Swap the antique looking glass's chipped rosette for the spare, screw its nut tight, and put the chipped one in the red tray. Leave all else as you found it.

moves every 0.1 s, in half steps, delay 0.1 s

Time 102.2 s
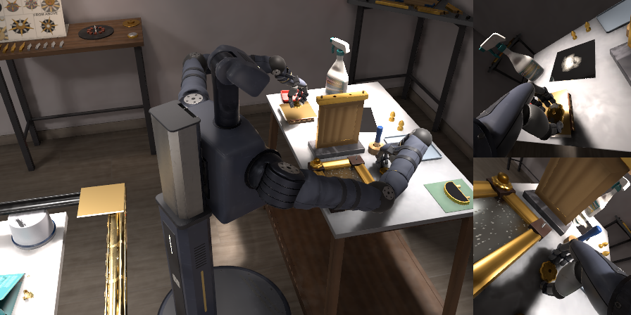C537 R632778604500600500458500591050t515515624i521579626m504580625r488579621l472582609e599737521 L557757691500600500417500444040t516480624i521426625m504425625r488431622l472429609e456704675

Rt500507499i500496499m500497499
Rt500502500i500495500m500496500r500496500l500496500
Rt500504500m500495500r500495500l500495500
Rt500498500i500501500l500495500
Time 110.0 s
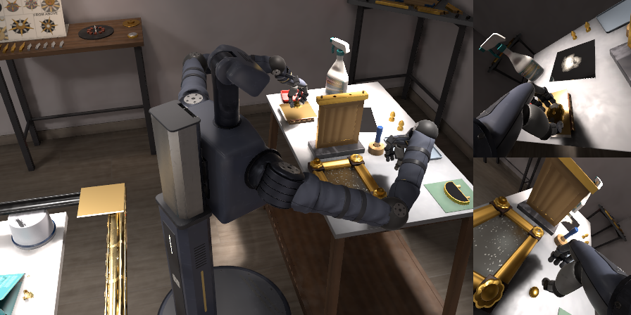C537 R632758587500600500474500597037t515521624i521573625m504574625r488574621l473576609e603735501 L557757691500600500417500444040t516480624i521426625m504425625r488431622l472429609e456704675

R521548476
R510548487
R503540494
R501528499
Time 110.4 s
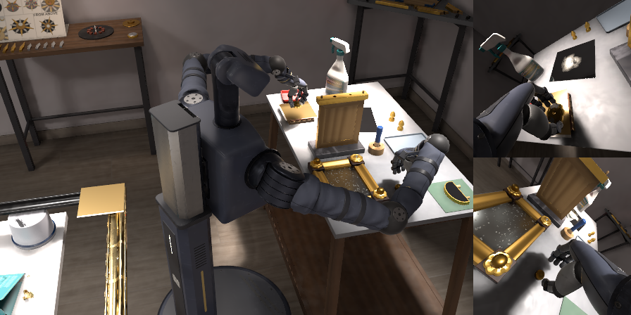C537 R637769581500600500468500595038t515520624i521573625m504573625r488574621l473576609e601738498 L557757691500600500417500444040t515480624i521426625m504425625r488431622l472429609e456704675

R500516500
hold
hold
hold
R500510500t500502500i500498500r500499500l500499500
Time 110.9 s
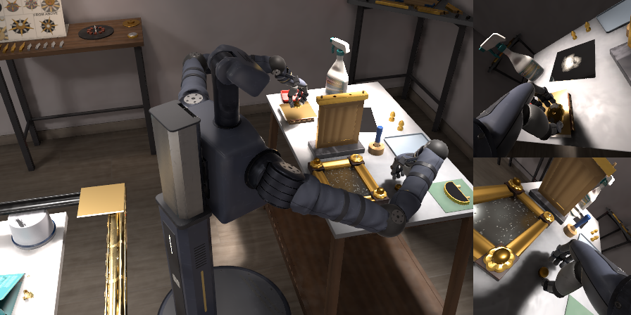C537 R638772581500600500468500595038t515520624i521573625m504573625r488574621l473576609e601739498 L557757691500600500417500444040t515480624i521426625m504425625r488431622l472429609e456704675

R500522500t500506499i500496499m500499500r500497500l500496500
R500524500t500500501i500499500m500500501
R500522500t500504500i500498500m500498500r500495500l500495500
R499518499t500501500i500498500m500497500r500498500l500498500
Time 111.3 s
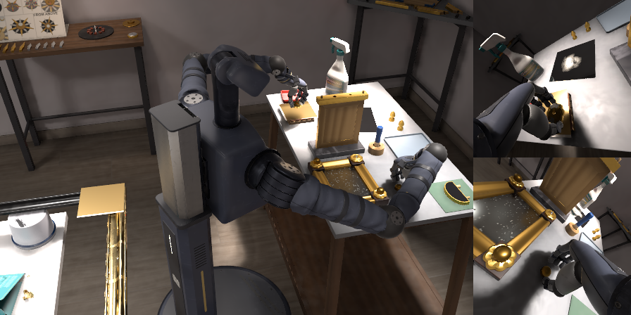C537 R638775581500600500468500595033t515524624i521570625m504573625r488571621l473573609e600740498 L557757691500600500417500444040t515480624i521426625m504425625r488431622l472429609e456704675

R499512499i500499500m500499500r500498500l500498500
Rt500506499i500497499m500498499
R500502500t500499500i500501500m500499500
Rt500504500i500498500m500498500r500496500l500497500
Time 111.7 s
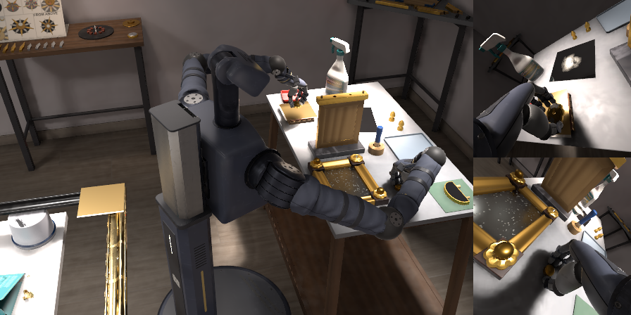C537 R637778581500600500468500595029t515526624i521569625m504571625r488568621l473570609e600742498 L557757691500600500417500444040t515480624i521426625m504425625r488431622l472429609e456704675

Rt500507499i500496500m500497500l500497500
Rt501512497i500493499m500497499l500497500
Rt501511497i500493499m500496499r500497500l500497500
Ri500493498m500496499l500497500
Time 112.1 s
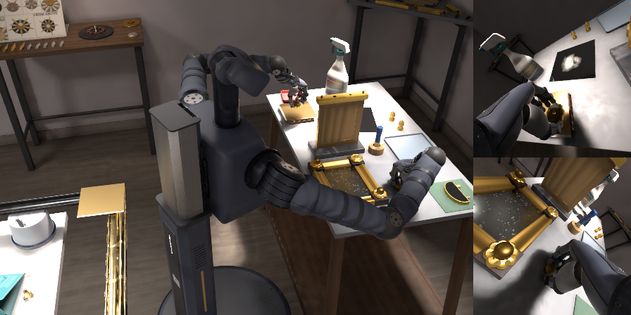C537 R637778581500600500468500595021t515531623i521566625m504568625r488565621l473567609e600742498 L557757691500600500417500444040t515480624i521426625m504425625r488431622l472429609e456704675

Ri499492498r500498500
Rt501508498i499492498r500498500l500498500
Rt501509498
hold
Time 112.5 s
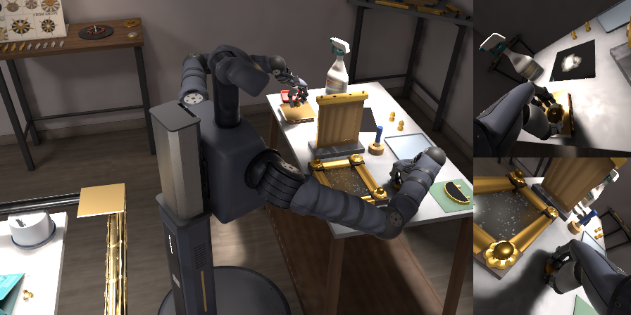C537 R637778581500600500468500595018t515532623i521566625m504565624r488562621l473564609e600742498 L557757691500600500417500444040t515480624i521426625m504425625r488431622l472429609e456704675

R500496500i500492498l500499500
R500480500e507488499
R500462500e511478497
R499438501
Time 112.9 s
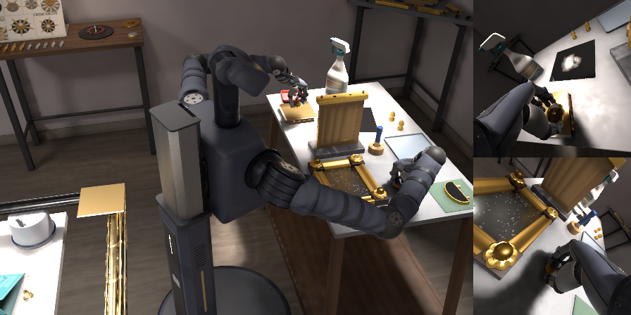C537 R637777581500600500468500595018t515532623i521565625m504565624r488561621l473563609e600741498 L557757691500600500417500444040t515480624i521426625m504425625r488431622l472429609e456704675

R493422507499498501500
R483426520499492501500
R470442533500486500500
R465466541500476500500 Lt502485497
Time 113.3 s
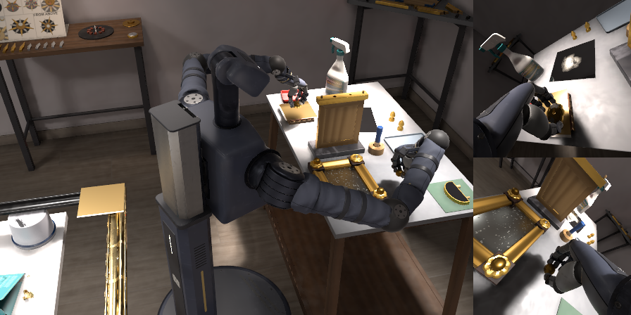C537 R636762583500600500465500594018t515532623i521565625m504565624r488561621l473563609e603734500 L557757691500600500417500444040t515480624i521426625m504425625r488431622l472429609e456704675

R460484545500468500500
R453494552500464500500
R451498558500464500500
R448500561500466500500
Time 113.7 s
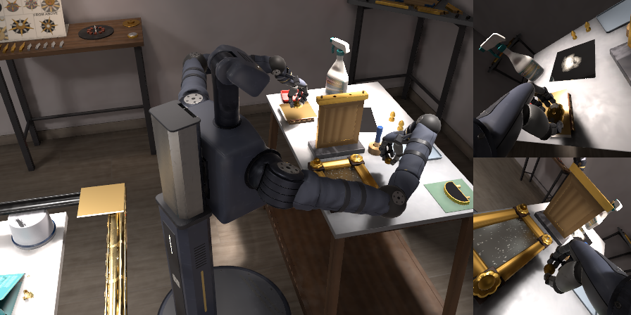C537 R627757593500600500445500584018t515532623i521565625m504565624r488561621l473563609e603731512 L557757691500600500417500444040t516480624i521426625m504425625r488431622l472429609e456704675

R446498559500466500500
R449500557500464500500
R456502552500466500500
R465506541500468500500
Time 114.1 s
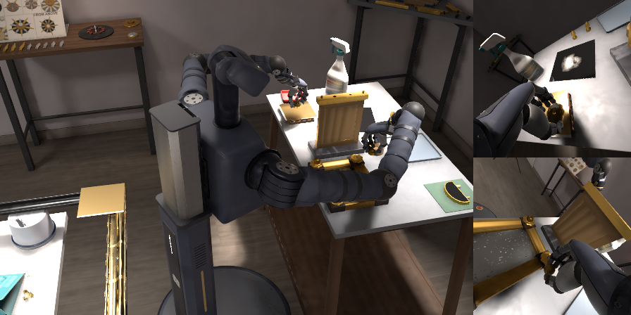C537 R615757606500600500425500566018t515532623i521565625m504565624r488561621l473563609e600729527 L557757691500600500417500444040t516480624i521426625m504425625r488431622l472429609e456704675

R473508530500472500500
R476520527500484500500
R477530525
R484534516
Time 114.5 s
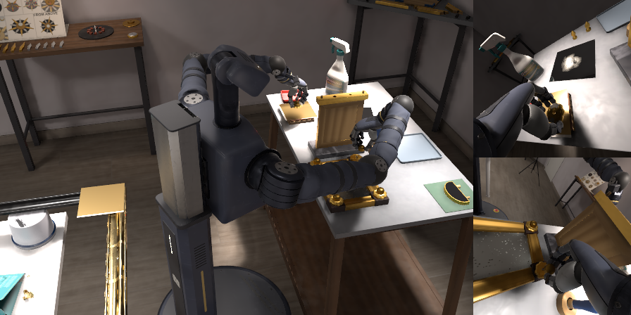C537 R609760614500600499413500550018t515532623i521565625m504565624r488561621l473563609e595726538 L557757691500600500417500444040t516480624i521426625m504425625r488431622l472429609e456704675

R494528506
R499516501
hold
Rt502510497i499491498m500498500r500499500
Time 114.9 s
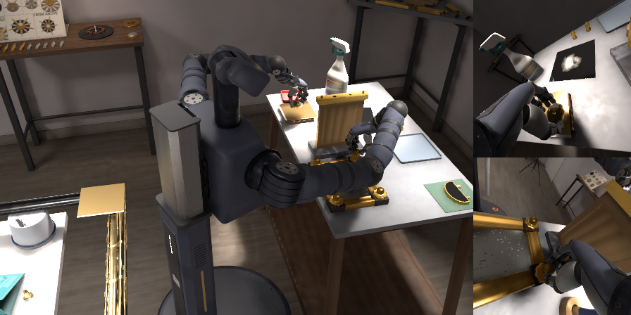C537 R607766617500600499413500550018t515532623i521565625m504565624r488561621l473563609e594728540 L557757691500600500417500444040t516480624i521426625m504425625r488431622l472429609e456704675

hold
hold
R503504497
R504510496
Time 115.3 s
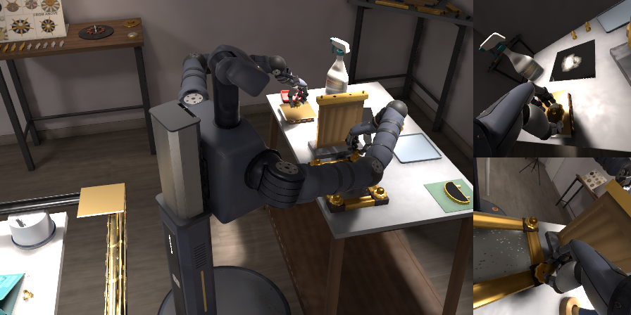C537 R607766617500600499413500550018t516532623i521565625m504564625r488560621l473563609e594729540 L557757691500600500417500444040t516480624i521426625m504425625r488431622l472429609e456704675

R504510496
R503506497
R501502501
R500502503
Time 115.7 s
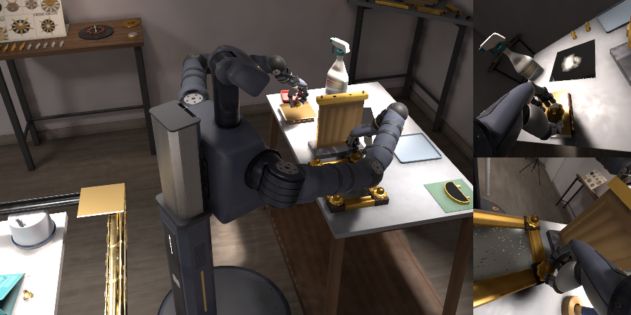C537 R607767616500600500413500550018t516532623i521565625m504564625r488560621l473563609e594729539 L557757691500600500417500444040t516480624i521426625m504425625r488431622l472429609e456704675

R497502503
R496500501
R497498497
hold
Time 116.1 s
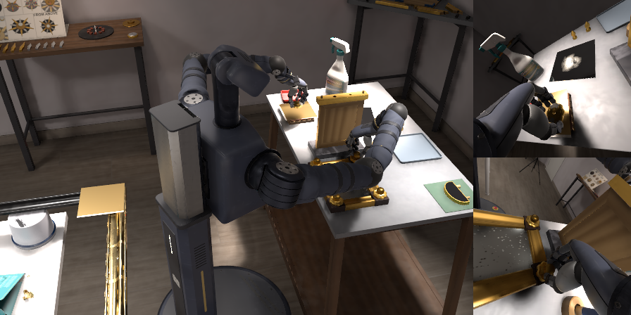C537 R607768616500600499413500550018t516532623i521565625m504564625r488560621l473563609e594729540 L557757691500600500417500444040t516480624i521426625m504425625r488431622l472429609e456704675

R500500497
R503500497
R501502499
R500502500
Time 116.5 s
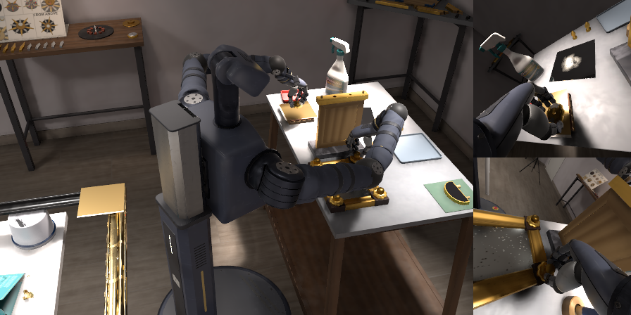C537 R607768616500600500413500550018t516532623i521565625m504564625r488560621l473563609e594730539 L557757691500600500417500444040t516480624i521426625m504425625r488431622l472429609e456704675

R500502500
hold
Rt500510497i500490497m500497499r500499500l500499500
L501500499
R500500500500502500500 L500500500
R499500501500516500500e508508480
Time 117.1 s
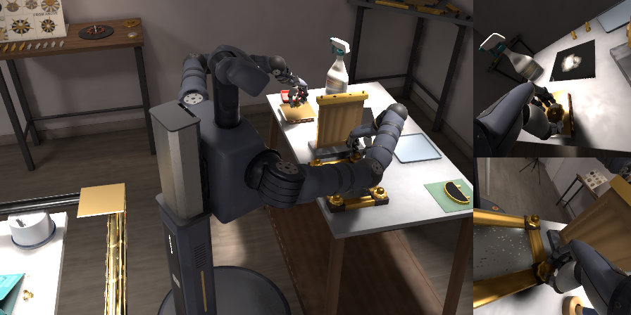C537 R607768616500600499414500550017t515532623i521565625m504564625r488559621l472562609e594730540 L557757691500600500417500444040t516480624i521426625m504425625r488431622l472429609e456704675

R496500501501534499500t501508498i499492498m500499500
R496500501501560499500t501506499i499493498
R499500501500584500500t502508498
R499500501500594500500t502511497
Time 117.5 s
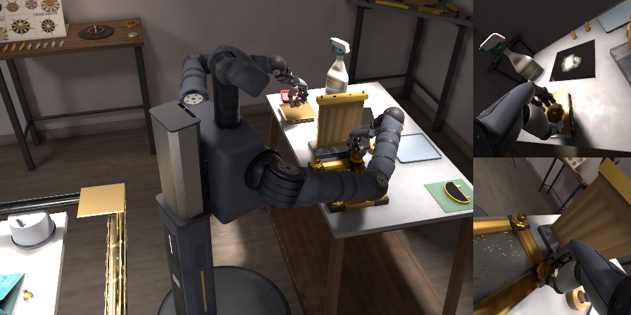C537 R607768616501600499436501577018t514531624i521564625m504564625r488559621l472562609e596735531 L557757691500600500417500444040t516480624i521426625m504425625r488431622l472429609e456704675

R499502501501596501500t502512497i499493498
R499502501501596501500t502513497i499492498
R500500503500596500500m500499499 L500500500
R500500503500596500500
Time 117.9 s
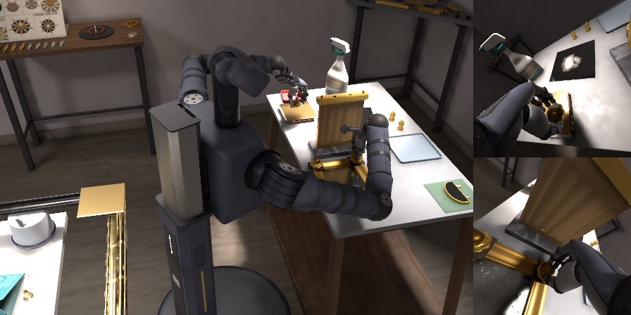C537 R606768616500600499504501600018t515531624i521564625m504563625r488559621l472562609e597742518 L557757691500600500417500444040t516480624i521426625m504425625r488431622l472429609e456704675

R501502501500596500500
R501502501500596500500
R501502501500590500500t502510497i500494498m500499500
R501502501499558499500t501503499i500498499
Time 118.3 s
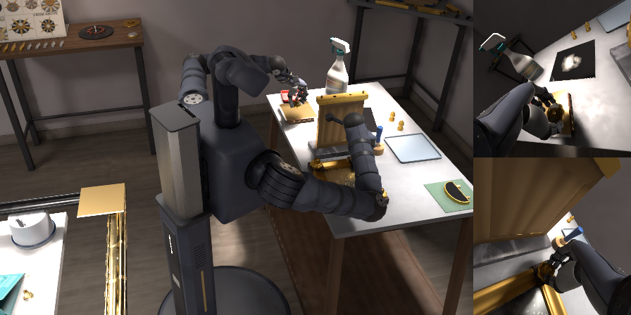C537 R606768616499600500569500573018t514531624i521564625m504563624r488559621l472562609e595746521 L557757691500600500417500444040t516480624i521426625m504425625r488431622l472429609e456704675

R503502500499522499500t500499500i500501500m500501500r500501500l500501500
R504502499499502499500t501498500i500503500m500502500r500503500l500503500 L501500499
R503502497497488500500t501498500m500503500
R500500500497450500500m500501500
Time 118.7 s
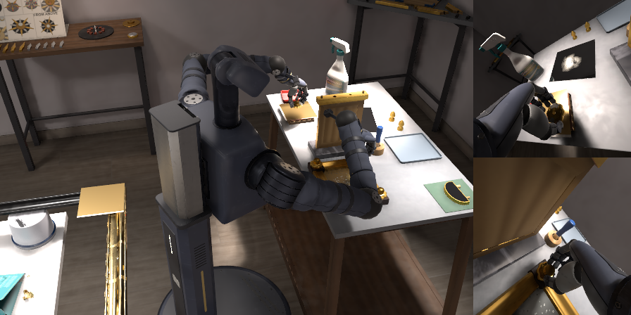C537 R606768616500600501579499561022t514528624i521566625m504565624r488561621l472563609e592747525 L557757691500600500417500444040t516480624i521426625m504425625r488431622l472429609e456704675

R499500501499414501500r500501500l500501500
R501500499500400500500t500499500r500502500l500502500
R501500499501398501500m500501500r500505500l500506500
R500498500501398501500l500505500
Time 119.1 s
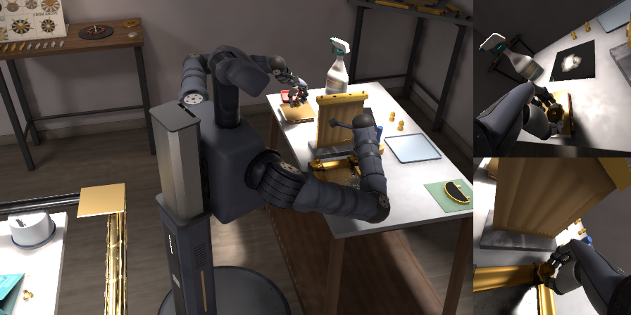C537 R606769616501600499528501596024t515527624i521567625m504565624r488563621l472566609e596745518 L557757691500600500417500444040t516480624i521426625m504425625r488431622l472429609e456704675

R501498501501398501500m500502501 L499500501
R501498501501396501500
R500498500500394503500t500501500i500499500m500499500r500499500l500498500
R500498500500396500500t501504500m500499500
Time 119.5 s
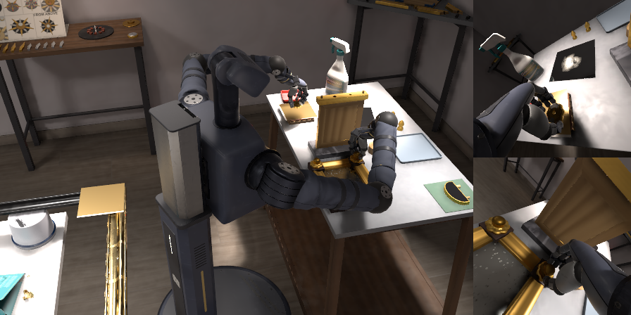C537 R607769616500600500452501588025t515527624i521567625m504567625r488567621l472570609e598739522 L557757691500600500417500444040t516480624i521426625m504425625r488431622l472429609e456704675

R499498501500400500500t500501500
R497498500500426500500t500504500i500496500m500496500r500496500l500494500
R499500499500462500500t500501500
Rt500499500i500496500m500495500r500496500
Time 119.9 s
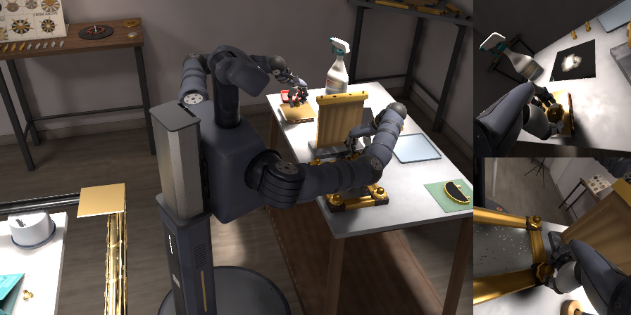C537 R606768617500600500410500543021t515528624i521564625m504564625r488564621l472565610e593728541 L557757691500600500417500444040t516480624i521426625m504425625r488431622l472429609e456704675

R501500499500500500500t500503499i500499500m500501500r500496500l500498500
R501502501500528500500t501509498i500497499m500500499 Lt500485497m499504500
R503502500499566499500t501514496i500494498m500499499l500499500
R501500499500590500500t501514496i499493497e527554405
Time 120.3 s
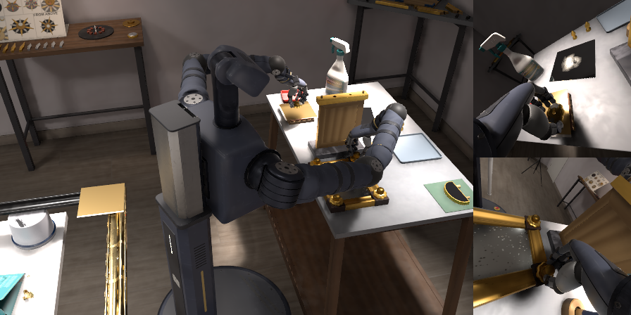C537 R607769617500600499416500554019t515530624i521564625m504563624r488560621l472562609e594729540 L557757691500600500417500444040t516480624i521426625m504425625r488431622l472429609e456704675

R499500499501598499500i499492498m500498500r500499500l500499500
R497500500501600499500t503510498e507546425
R496500501501602501500t503511497i499490497m500498499e490554451
R499500501501604501500e482550473
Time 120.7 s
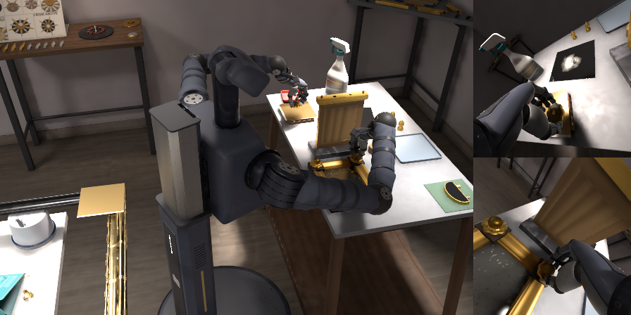C537 R607769616501600499475501597017t514531624i521564625m504561625r488559621l472561609e598739521 L557757691500600500417500444040t515480624i521426625m503425626r488431622l472429609e456704675

R499500501500606500500t504512497
R499500501500608500500i500492498
R499500501500610500500
R499498501500600500500t503509498i500494499
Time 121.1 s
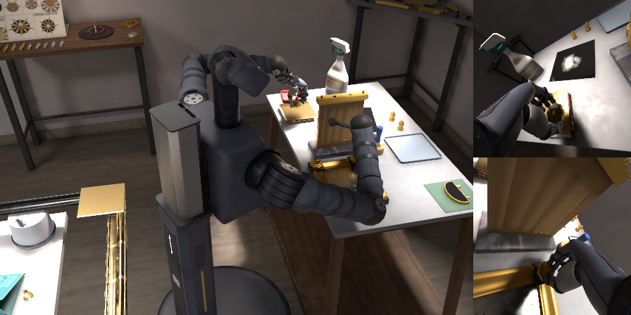C537 R607769616500600500553500585016t514531624i521564625m504561624r488559621l472561609e594748519 L557757691500600500417500444040t515480624i521426625m503425626r488431622l472429609e456704675

R500498503499560499500t501502499i499498499m500499500
Rt500499500i499501500m500501500r500501500l500501500
Rt501498500i500503500m500503500r500503500l500503500
R500498500499486501500t501499500i500503500
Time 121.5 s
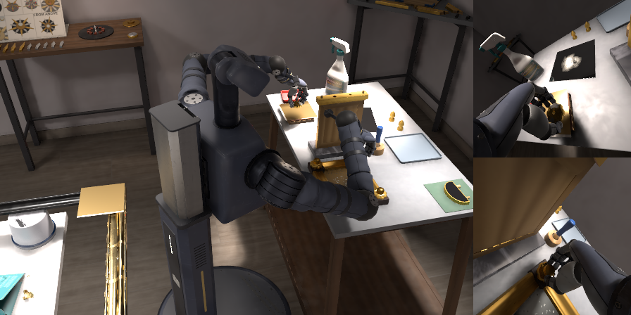C537 R607769617500600501580499560019t513529624i520564625m504561624r488559621l472561609e590750526 L557757691500600500417500444040t515480624i521426625m503425626r488431622l472429609e456704675

R500498500499446501500 Lt502485497m501505499
R500500500499410499500m500501500r500501500l500501500
R500500497500396500500
R501500496499394501500i500499500
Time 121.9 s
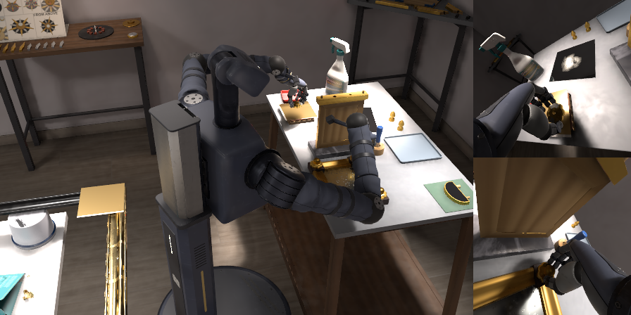C537 R606768617501600499544500590023t514527624i521567625m504564624r488562621l472564609e593748521 L557757691500600500417500444040t515480624i521426625m504425626r488431622l472429609e456704675

R501500499501394501500
R501500501501396501500t500499500i501500500m500502501r500505500l500506500
R500500500501396501500
R500498500500396503500t501501500r500503500l500503500
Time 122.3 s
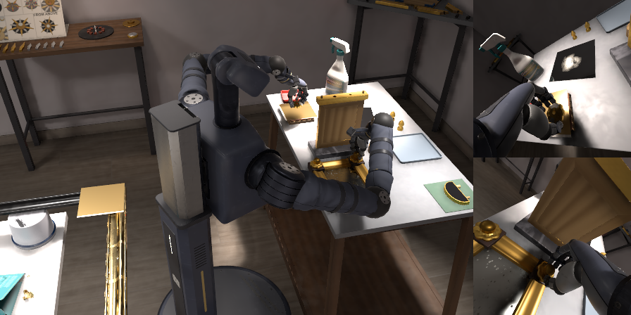C537 R607769616501600499466501594023t514527624i521566625m504565624r488564621l472567610e597742521 L557757691500600500417500444040t515480624i521426625m504425626r488431622l472429609e456704675

R500498500500398500500t501501500i500499500 L501500499
R499498501500402500500t501502500i500498500m500498500r500498500l500497500 L500500500
R497500500500432500500t500504500i500496500m500496500r500496500l501494500
R499500499500468500500i500495500r500496500
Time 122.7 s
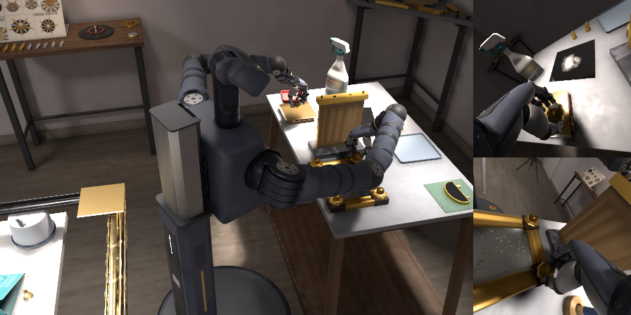C537 R606768617500600500412500547022t515528624i521565625m504565625r488565621l472567610e594730539 L557757691500600500417500444040t515480624i521426625m504425626r488431622l472429609e456704675

R501502499t500499500i500496500m500496500r500496500
R500502500500504500500t500504499i499499499m500501500r500496500l500497500
R501502501499536499500t501510497i499496498m501499499
R503502500499572499500t501516496i499495498m501499499
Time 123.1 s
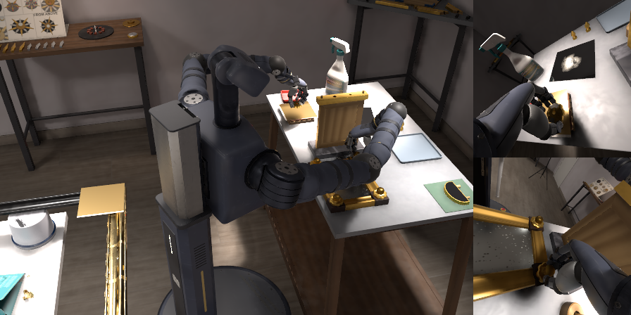C537 R606769617500600499413501550019t515529624i521563625m504562625r488559621l473562610e593730540 L557757691500600500417500444040t515480624i521426625m504425626r488431622l472429609e456704675

R501500499501594499500t501512497i500495499
R500500500503604500500t501512497i500493498m500498499
R499500501501606501500m500497499
R499500501501604501500t502512497i499491498m500496499r500499500l500499500e492546452
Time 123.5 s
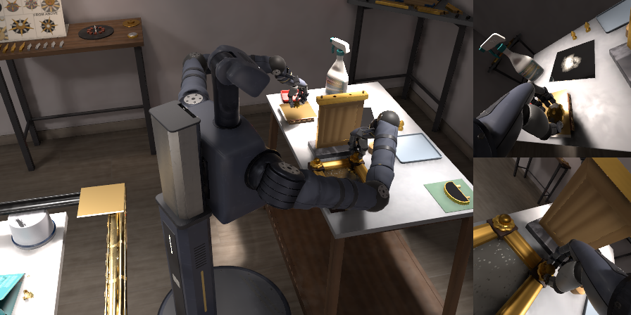C537 R607769616500600499462501593018t515531624i522564625m504563625r488559621l473561610e596740525 L557757691500600500417500444040t515480624i521426625m504425626r488431622l472429609e456704675

R499500501500604500500i499492498
R500500500500608500500e480534500
R500500500500608500500
R500500500500608500500
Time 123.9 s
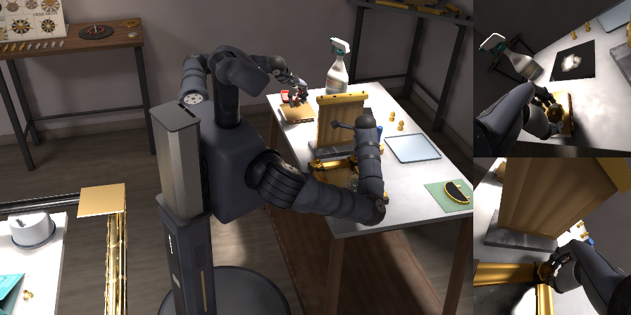C537 R606769616500600500540500591017t515530624i522563625m504562625r488558621l473560610e594748519 L557757691500600500417500444040t515480624i521426625m504425626r488431622l472429609e456704675

R500500500500590500500e484500544
R500500500499546499500
hold
R503500500497502500500 L501498499
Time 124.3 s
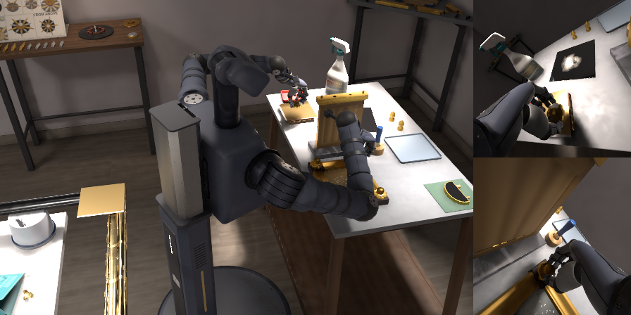C537 R606769616500600501580499560017t514530624i522563625m504562625r488558621l473560610e590750525 L557757691500600500417500444040t515480624i521426625m504425626r488431622l472429609e456704675

R501500501 L500500500
hold
Rt502507498i499496499m500498499
Rt500501500i500499500m500499500
Rt500499500i500502500m500501500r500502500l500502500
R500498500499498501500t500498500i500503500m500503500r500503500l500503500
